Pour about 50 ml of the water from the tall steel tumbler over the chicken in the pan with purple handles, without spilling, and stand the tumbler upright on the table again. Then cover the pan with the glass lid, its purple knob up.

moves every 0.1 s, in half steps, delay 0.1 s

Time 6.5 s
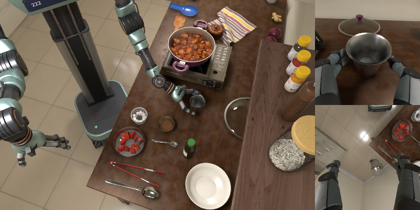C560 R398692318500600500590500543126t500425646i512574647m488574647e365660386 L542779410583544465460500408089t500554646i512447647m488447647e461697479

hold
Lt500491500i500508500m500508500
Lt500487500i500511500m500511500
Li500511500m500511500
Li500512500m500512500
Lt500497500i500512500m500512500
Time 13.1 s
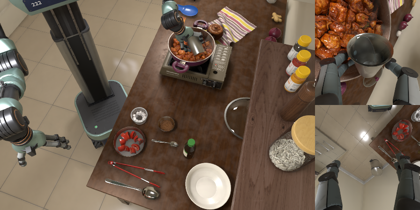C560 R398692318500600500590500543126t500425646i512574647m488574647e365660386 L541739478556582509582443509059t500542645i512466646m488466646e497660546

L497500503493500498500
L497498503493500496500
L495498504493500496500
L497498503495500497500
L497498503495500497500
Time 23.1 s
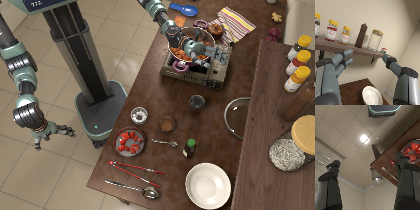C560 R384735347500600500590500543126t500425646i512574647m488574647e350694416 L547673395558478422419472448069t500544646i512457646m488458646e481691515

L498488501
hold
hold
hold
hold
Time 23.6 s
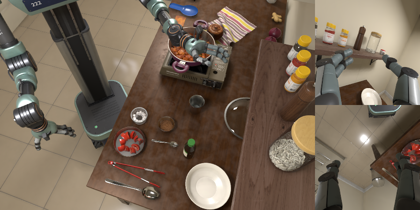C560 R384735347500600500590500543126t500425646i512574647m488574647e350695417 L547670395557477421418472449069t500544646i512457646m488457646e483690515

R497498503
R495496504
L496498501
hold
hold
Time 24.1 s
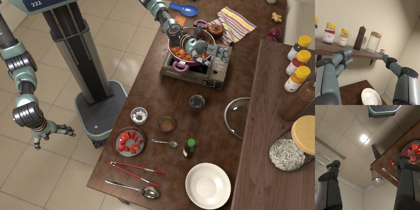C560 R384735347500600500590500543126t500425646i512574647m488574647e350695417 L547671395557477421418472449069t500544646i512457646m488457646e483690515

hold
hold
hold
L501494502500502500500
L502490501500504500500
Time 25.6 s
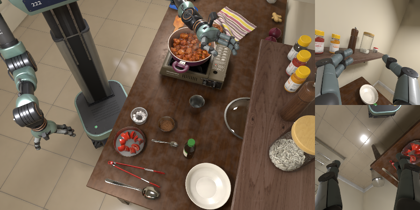C560 R384735347500600500590500543126t500425646i512574647m488574647e350695417 L553659396538483409409478466069t500544646i512457646m488457646e500673523

L510460508515516502500
L509460510517514502500
L509460510519512503500
L509460510522510504500
L508458512524508504500
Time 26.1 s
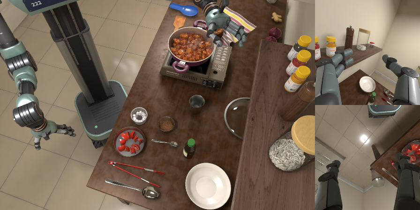C560 R384735347500600500590500543126t500425646i512574647m488574647e350695417 L556649397525500403405481476069t500544646i512457646m488457646e511652528

L506460513524504504500
L506460513524500504500
L506458515524498504500
L504460514524498504500
L502460514522496504500
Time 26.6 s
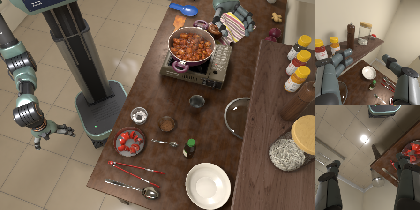C560 R384735347500600500590500543126t500425646i512574647m488574647e350695417 L559639400523525406405483473069t500544646i512457646m488457646e516620530

L500462515519494503500
L500464515519492501500
L500466515517492502500
L497470513515492502500
L497472511513492501500
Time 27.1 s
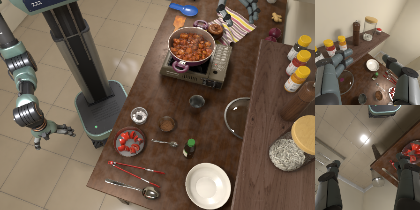C560 R384735347500600500590500543126t500425646i512574647m488574647e350695417 L560631403528539412407486465069t500544646i512457646m488457646e515606529

L498476509510492499500
L498480507508492500500
L496484507508494500500
L495486505
L497490503502498499500
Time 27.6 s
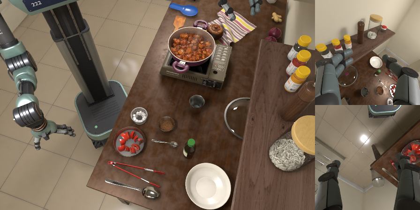C560 R384735347500600500590500543126t500425646i512574647m488574647e350695417 L561626405533547418410490458069t500544646i512457646m488457646e512594527

L497496503
hold
hold
hold
hold
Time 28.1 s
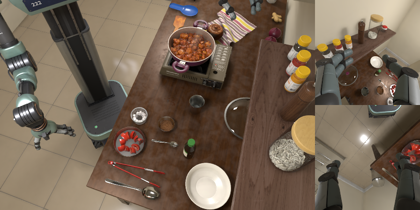C560 R384735347500600500590500543126t500425646i512574647m488574647e350695417 L561626405534547419410490457069t500544646i512457646m488457646e511593526

L495496504
L493496504
hold
hold
hold
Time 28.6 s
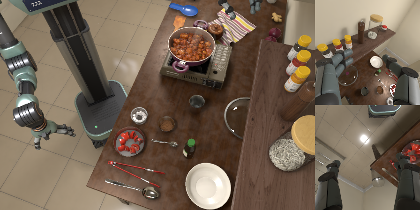C560 R384735347500600500590500543126t500425646i512574647m488574647e350695417 L561625405534547419410490457069t500544646i512457646m488457646e511593527

hold
R498502501 L494500502
R498510501e501508498 L494508502e499506496
R498520501e501520498 L495518504e499518498
R498528501e501530498 L497528503e499528498
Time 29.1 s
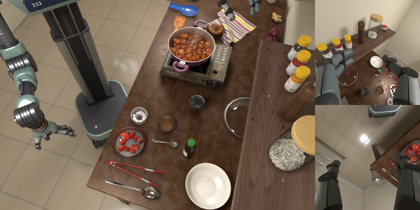C560 R384737347500600500590500543126t500425646i512574647m488574647e350695417 L561627405534547419410490457069t500544646i512457646m488457646e511594527

R498534501e501536498 L497534503e499534496
R498542501e499540498 L497542503e501540498
R496552501e500542500 L494550502e502546499
R496546501e500542500 L494546502e501542498
R496540501e501540498 L495540504e499538498
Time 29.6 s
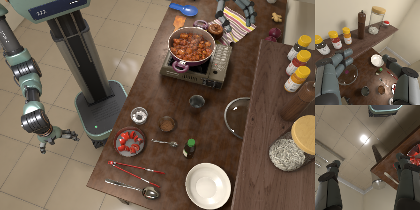C560 R384750347500600500590500543126t500425646i512574647m488574647e350708417 L561640405534547419410490457069t500544646i512457646m488457646e512608527

R498538501e501540498 L495536504e499536496
R499538502e501540498 L495534504e499534496
R499540502e501540498 L497538503e499536496
R496536501e501538498 L497536503e499534496
R498538501e501538498 L496538501e499536496
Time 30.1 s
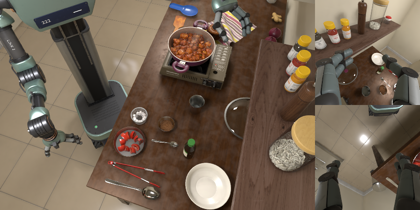C560 R384760347500600500590500543126t500425646i512574647m488574647e350717417 L561650405534547419410490457069t500544646i512457646m488457646e512617527

R498538501e501540498 L494538502e499536496
R498540501e501540498 L495538504e499536498
R496538501e501540498 L497536503e499536498
R496540501e499542498 L497540503e499538496
R498542501e501542498 L496540501e499538496
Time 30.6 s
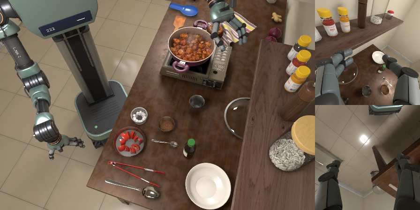C560 R384771347500600500590500543126t500425646i512574647m488574647e350728417 L561661405534547419410490457069t500544646i512457646m488457646e512628527

R498542501e501542498 L494542502e499540498
R498540501e501540498 L497540503e499538498
R498540501e501540498 L497538503e499538498
R499540502e501540498 L497536503e499536496
R498538501e501540498 L494536502e499536498
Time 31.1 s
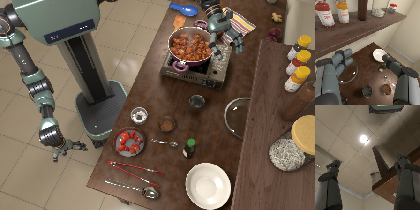C560 R384783347500600500590500543126t500425646i512574647m488574647e350740417 L561673405534547419410490457069t500544646i512457646m488457646e512639527

R496538501e501540498 L494536502e499536496
R496540501e499542498 L497538503e499538496
R498540501e501540498 L497538503e499538498
R498538501e501540498 L497538503e499538498
R498530501e501538498 L496530501e497530497
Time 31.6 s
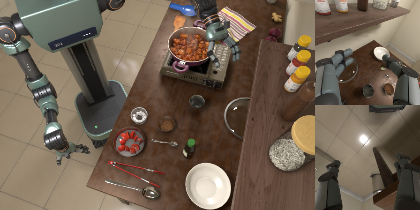C560 R384794347500600500590500543126t500425646i512574647m488574647e350751417 L561684405534547419410490457069t500544646i512457646m488457646e512651527

R498522501e503534497 L496520501e496522495
R498512501e501520498 L495512504
hold
L497498503
hold
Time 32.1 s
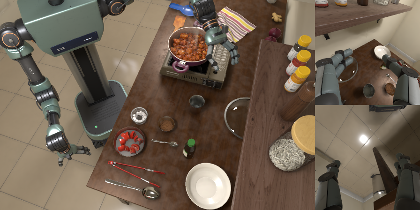C560 R384798347500600500590500543126t500425646i512574647m488574647e350758417 L560688405534547419410490457069t500544646i512457646m488457646e511657527

hold
hold
L496500501
R499504502 L496504501
R499512502e501512498 L496510501e499508496
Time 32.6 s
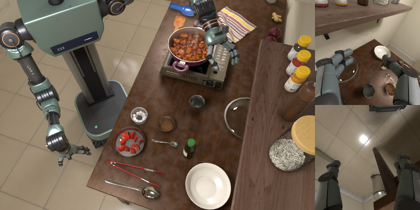C560 R384798347500600500590500543126t500425646i512574647m488574647e350758417 L561689405534547419410490457069t500544646i512457646m488457646e511656527

R498522501e501524498 L497520503e499520498
R498530501e501534498 L497530503e499530498
R498538501e499538498 L496536501e499536498
R498548501e500542500 L496546501e501544498
R498550501e500542500 L497550503e502546499
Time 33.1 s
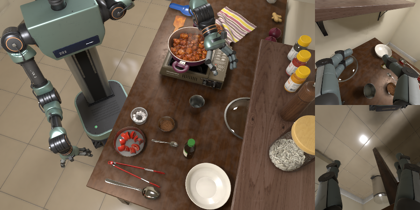C560 R384808347500600500590500543126t500425646i512574647m488574647e350767417 L561699405534547419410490457069t500544646i512457646m488457646e512666527

R498546501e500540500 L497546503e502544499
R498542501e499540498 L497540503e499538498
R498538501e499540498 L494536502e499536498
R496540501e499540498 L494538502e499536498
R498538501e501540498 L496536501e499536498
